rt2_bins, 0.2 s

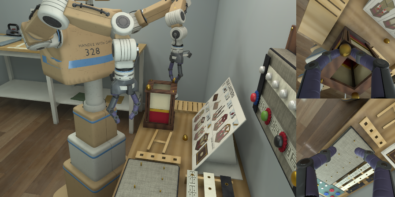R 481 -237 251, -1 0 -100, 29 96 0, 36, tips 0 -26 146, 0 26 146. L 361 246 225, -1 0 -100, 93 -37 -1, 17, tips 0 16 145, 0 -17 146. Base. Camera 988 -738 668, -57 70 -43, 77 64 3

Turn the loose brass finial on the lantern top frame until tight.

0 128 128 128 128 128 128 183 128 128 128 128 128 128 128 128 128 128 128 92 250 128 128 128 128 128 128 128 128 128
